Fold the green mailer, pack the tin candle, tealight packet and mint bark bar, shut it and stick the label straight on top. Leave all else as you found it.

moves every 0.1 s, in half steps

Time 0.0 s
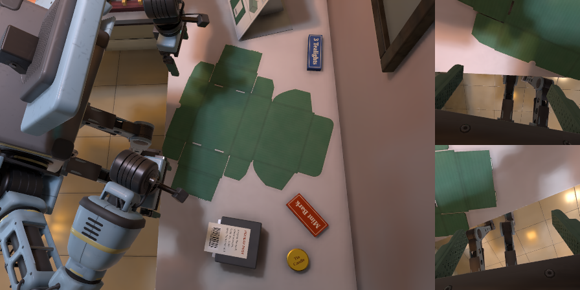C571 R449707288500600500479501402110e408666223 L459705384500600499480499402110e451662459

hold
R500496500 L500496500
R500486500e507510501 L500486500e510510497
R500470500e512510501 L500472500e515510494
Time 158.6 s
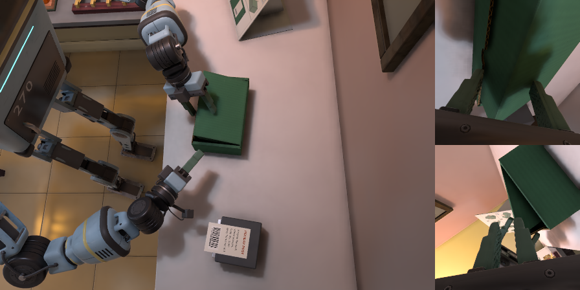C571 R473716313560523577460591504018e367708247 L473725348534586461590459487061e437702440

R504466461504510512500 L498500501503502514500
R501490488502504504503
R500500500500500500503
L500502500
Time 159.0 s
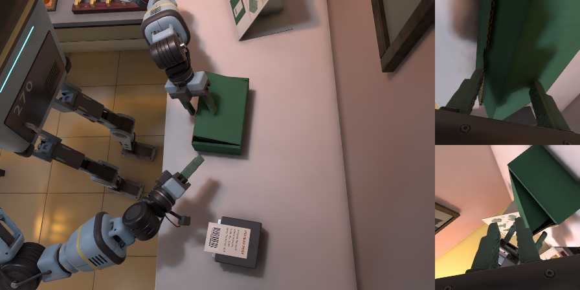C571 R473713310561524576456590506021e366705242 L473725348530587461592462486061e438701439

hold
hold
L495514498502500517505
L490524498504500532508
L492524498503500535500
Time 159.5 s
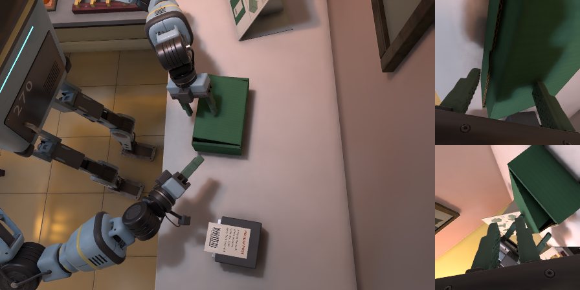C571 R473713310561524576456590506021e366705243 L472727348520591463595474486069e438702437

L492520498504500532503
L492518498504502529500
L493518499503502526500e508494485
L496512500501500515500
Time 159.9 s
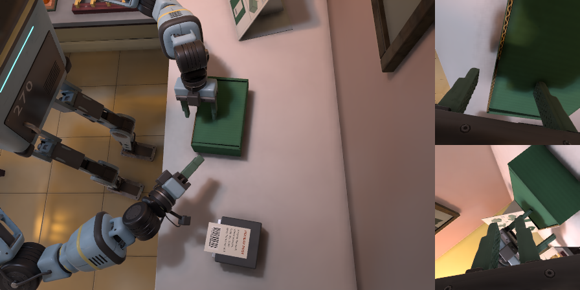C571 R473713310561524576457590506021e366704243 L471730347499594465599495485072e440701433

hold
hold
hold
L502490512503502501494
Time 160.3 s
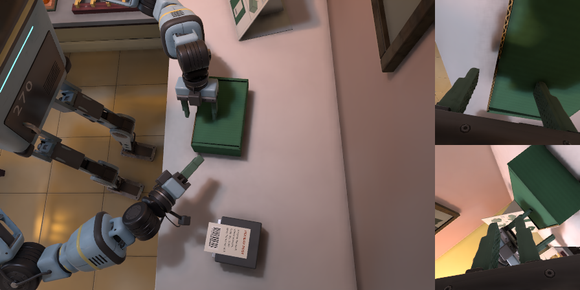C571 R473713310561524576456590506021e366705243 L471730347498594465599496485072e440701433

L510468527504506495477
L523448547502510487500
L528446565503516485479
L532454576503520485500
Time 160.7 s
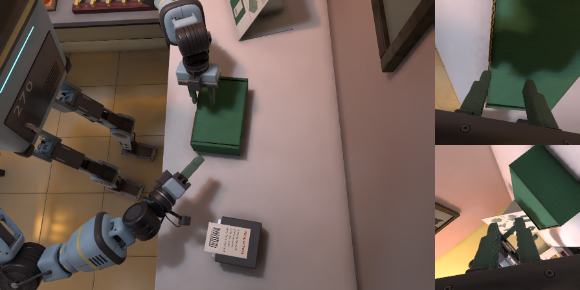C571 R473713310561524576457590506021e366705243 L475721357503594467597489477035e442696440

L536464580505524484481
L537480582507526483500
L538488584507528483482
L539492586507528483500e487468561
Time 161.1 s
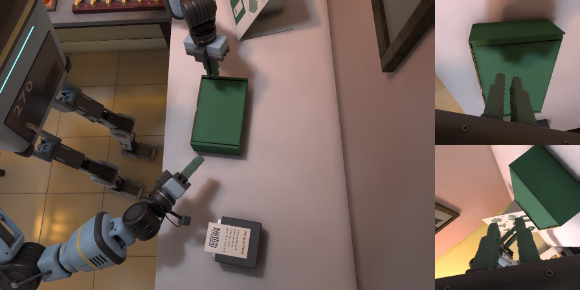C571 R473713310561524576456590506021e366705243 L483716375509595470588478458002e440690454

L538492579508526485500
L524494549504516491500
hold
hold
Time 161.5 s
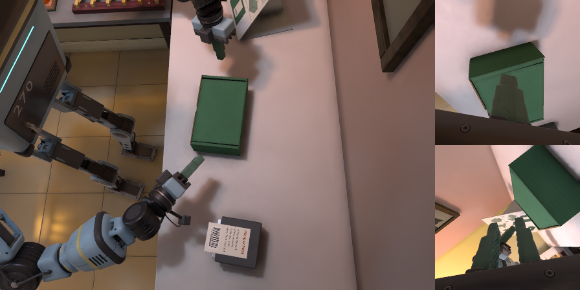C571 R473713310561524576456590506021e366705243 L488715386513595472580473447000e438685461

L499500498500500500500
R500500491500502500506
R496500446494516501500
R490504396488528499512
